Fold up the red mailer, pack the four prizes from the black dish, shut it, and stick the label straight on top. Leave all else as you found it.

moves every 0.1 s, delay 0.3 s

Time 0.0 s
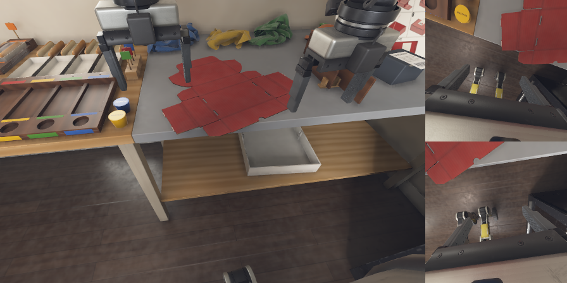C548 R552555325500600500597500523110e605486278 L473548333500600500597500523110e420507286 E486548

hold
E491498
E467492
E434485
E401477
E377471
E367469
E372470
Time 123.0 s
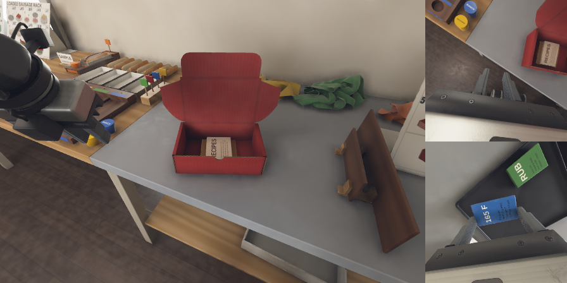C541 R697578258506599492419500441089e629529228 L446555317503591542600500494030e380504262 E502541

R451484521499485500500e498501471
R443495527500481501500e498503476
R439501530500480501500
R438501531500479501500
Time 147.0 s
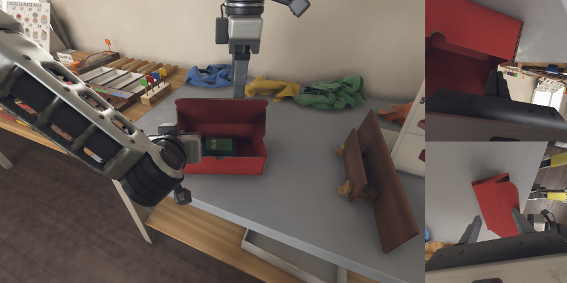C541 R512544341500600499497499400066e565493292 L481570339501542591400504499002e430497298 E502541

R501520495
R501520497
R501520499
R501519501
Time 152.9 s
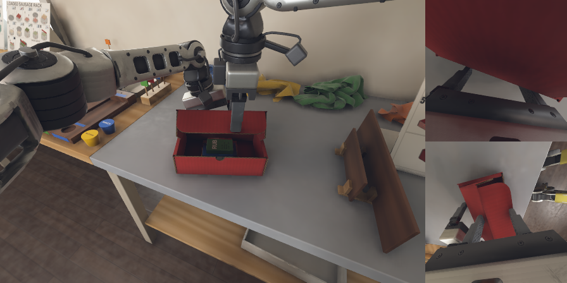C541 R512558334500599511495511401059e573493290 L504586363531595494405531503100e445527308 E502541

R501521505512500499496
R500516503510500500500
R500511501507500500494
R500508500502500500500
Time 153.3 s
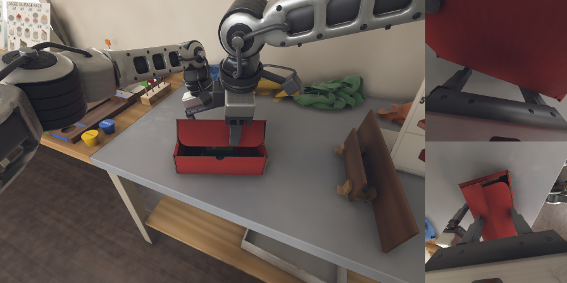C541 R512567335501596527496527404056e573492290 L504586363531595494405531503100e445527308 E502541

R500509499498500500503
R500510499495500500500
R500509499494500500500
R500508496492500500497
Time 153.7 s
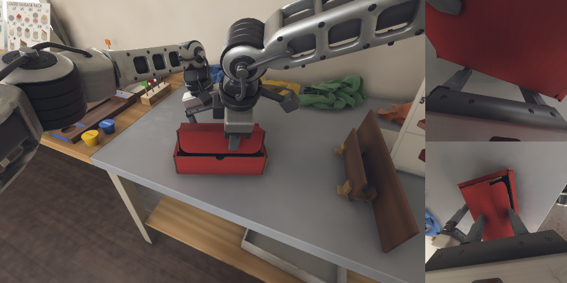C541 R512570335501595532496532405053e573493290 L504586363531595494405531503100e445527308 E502541

R500510492489500501511
R500512491486500501500
R500510494485501500503
R500509495485500500500
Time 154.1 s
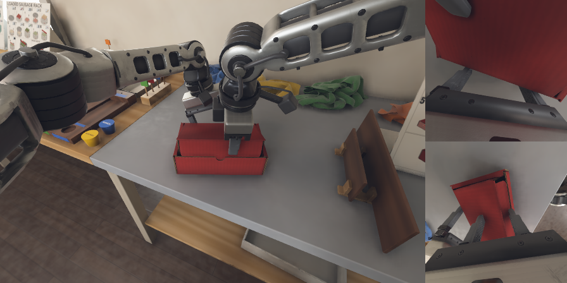C541 R512573333501598522496522403065e573496292 L504586363531595494405531503100e445527308 E502541

R500508497487500500500
R500505497492500500500
R500503498
hold
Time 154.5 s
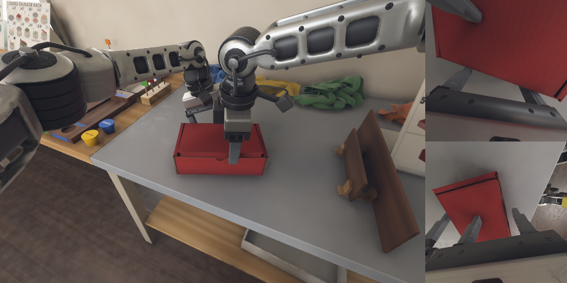C541 R512577331500600503496503400068e572502295 L504586363531595494405531503100e445527308 E502541

hold
R500478499 L496480503
R504457498499499500494e503480490 L491461505500501500494
R521454498500498499500 L486453503502507501500
R541468497499497496494 L484459501503515502494
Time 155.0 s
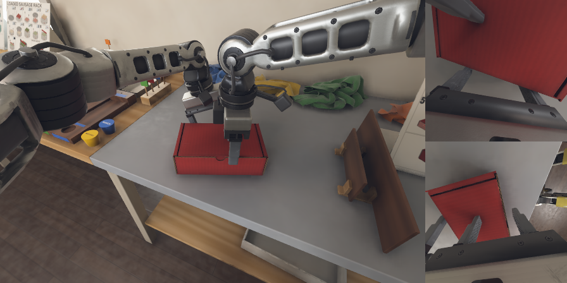C541 R512574331500600501496501400068e572501294 L503584363531595493405531503100e445525308 E502541

R558484498499497495500 L482470498504524503500
R567496497500497494494 L481480495506531504494
R572501497500497493500e543501476 L480485494507535505500
R572502497500496493494e539502474 L480486494506535505494
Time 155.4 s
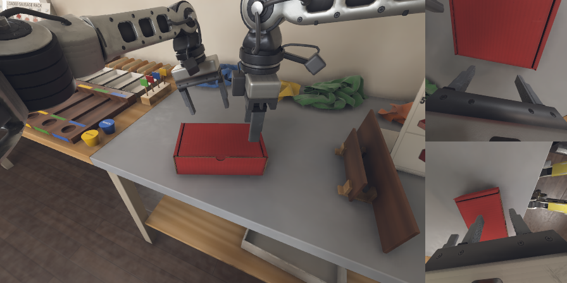C541 R527560330504600500499501400056e583495288 L497566364527596492407528524088e444517307 E502541

R572501498500496493500e537505473 L480487494506535505500
R572501498500496493494e535509473 L480487495506535505494
R571501497500497492500e532510472 L480486495507535505500
R571502498501497492494 L480487494506535504494
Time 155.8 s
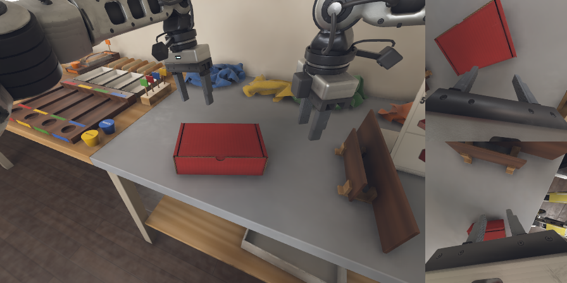C541 R558560328514599502505501400044e600496276 L488560361515598490430518569076e441513306 E502541

R572501499501496492500e529521474 L480488494506535504500
R572501499500496493500 L480490492506533504494
R572501498500497493500 L480499482505527504500e467490490
R567501498501497493500 L481508474503519503494
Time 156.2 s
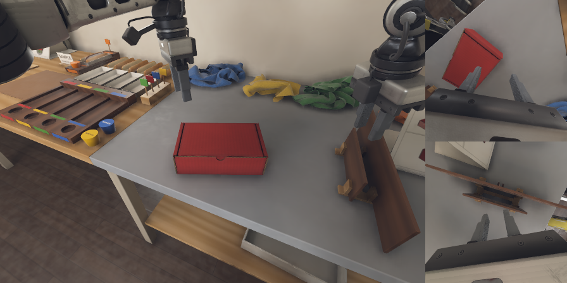C541 R589561327524597503510501401032e614502264 L480554359505600495473506596064e435509304 E502541

R543500499501498495500 L488508480501510501500
R517500501500500497497 L496503493500503500494
L500501499
R499500501500500499500 L500501500500499500494
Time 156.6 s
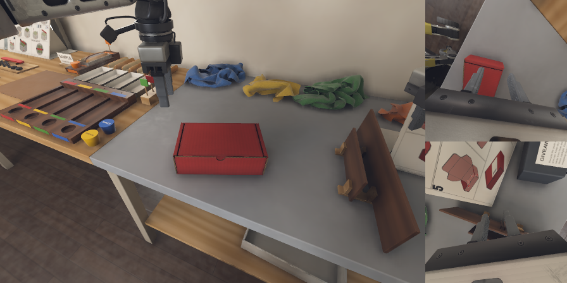C541 R614561326531595505514500401032e621509255 L472555351500600500503500600052e421506300 E502541

hold
L500500500500500500494
hold
R500500500 L501500500500500500494
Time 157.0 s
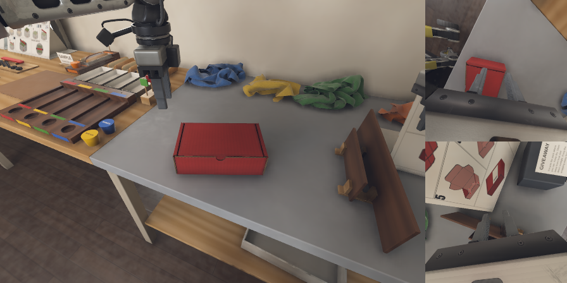C541 R615561326532595505514500401029e621509255 L472556351500600500503500600040e421506300 E502541

hold
L500500500500500500494
hold
L499500501
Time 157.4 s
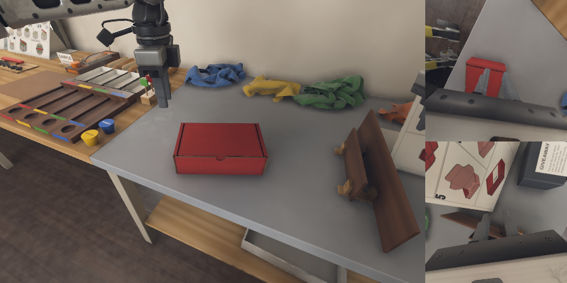C541 R615561326532594505514500401029e621509255 L472556351500600500503500600028e421506300 E502541

hold
hold
hold
L500500500500500500497 B500500497
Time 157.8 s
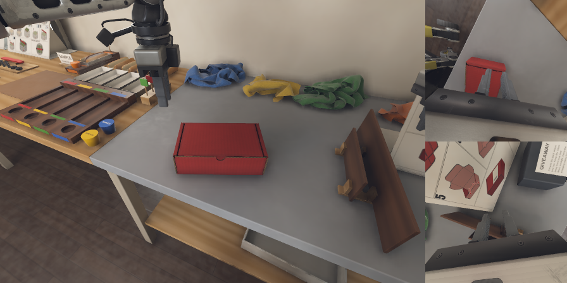C541 R615561326532594505514500401029e621509255 L472556351500600500503500600022e421506300 E502541

L500500500500500500497 B500500488
B500500476
R501500499 L501500500 B500500463
B500500452
R501500499 L502500500 B500500442
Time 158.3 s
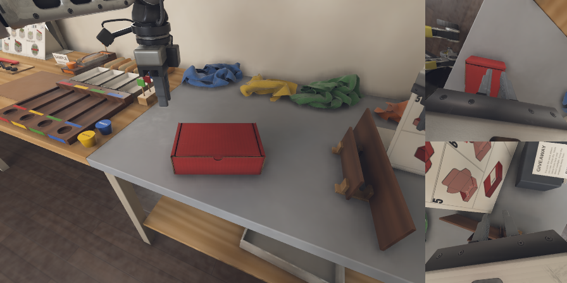C541 R615561326532594505514500401029e621509255 L472556351500600500503500600019e421506300 E502541

B500500434
B500500427
R501500500 B500500424
B500500422
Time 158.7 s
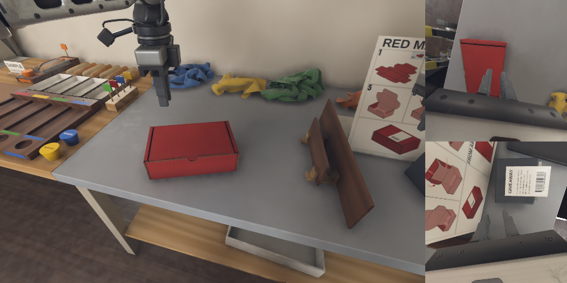C541 R615561326532594505514500401029e621509255 L473556351500600500503500600019e422506300 E502541

B500500423
B500500426
B500500432
B500500439
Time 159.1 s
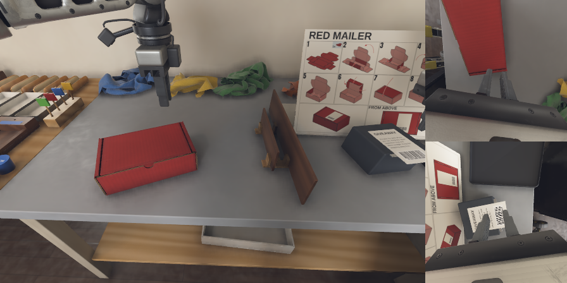C541 R615561326532595505514500401029e621509255 L473556351500600500503500600019e421506300 E502541

R499500500 B500500448
B500500459
L499500500 B500500471
R499500501 B500500484
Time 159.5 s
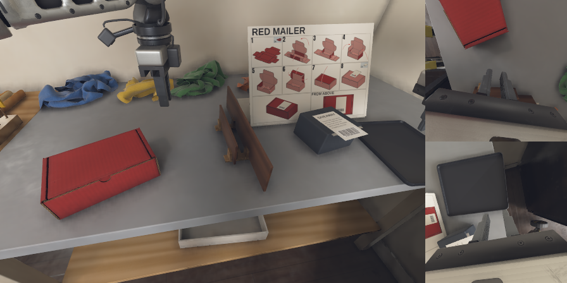C541 R615561326532595505514500401029e621509255 L473556351500600500503500600019e421506300 E502541

L498500500
R499500501
hold
hold
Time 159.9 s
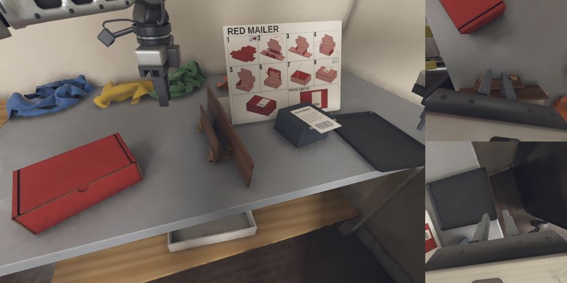C541 R615561326532595505514500401029e621509255 L472556351500600500503500600019e421506300 E502541

R500500500
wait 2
R500516501e502510502
R499532503500500500497e503516504
R499540503e503517504
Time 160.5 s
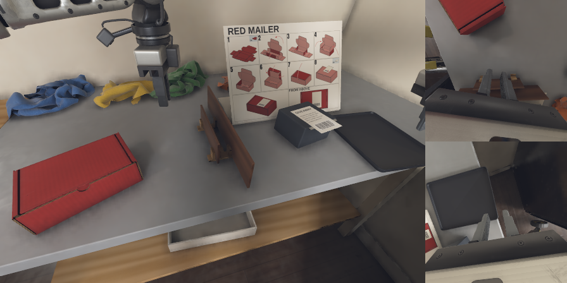C541 R615561326532594505514500401029e621509255 L472556351500600500503500600019e421506300 E502541

R499538503e502516505
R499537503e501515505
R499535503
R499526502
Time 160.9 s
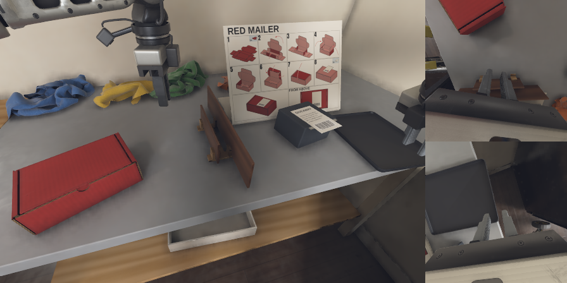C541 R614576327533594504514500401026e622516258 L472556351500600500503500600019e421506300 E502541

R500517500
R500513500
R500513500
R500508500
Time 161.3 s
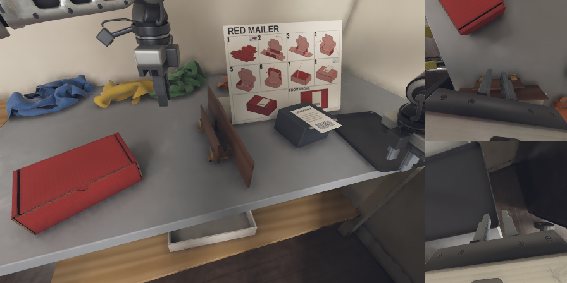C541 R614587328533594504514500401026e622519260 L472555351500600500503500600019e421506300 E502541

hold
hold
R500500500500499500474
hold
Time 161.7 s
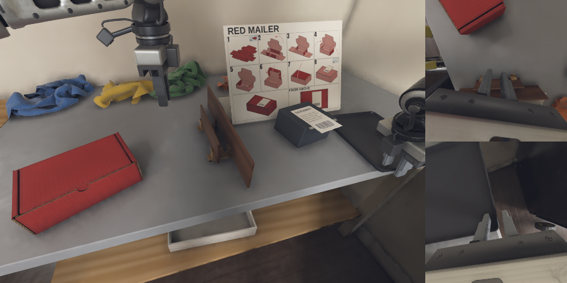C541 R614591328533594505514500401026e621520260 L472555351500600500503500600019e421506300 E502541

hold
hold
R504500501
R512500504
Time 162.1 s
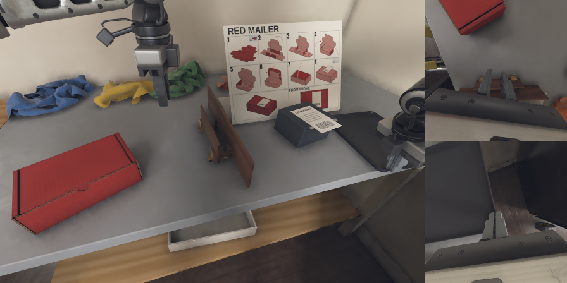C541 R614591328533594505515500401002e622521260 L472555351500600500503500600019e421506300 E502541

R520500507
R524500509
R526500510
R527500510
R528500510
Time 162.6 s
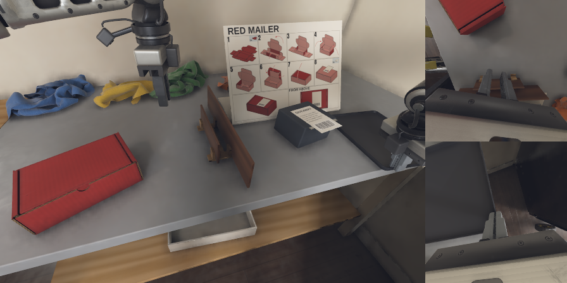C541 R620591330532594505515500401002e622521260 L472555351500600500503500600019e421506300 E502541

R527500510
R527500511
R528500511
R528500510e494499511
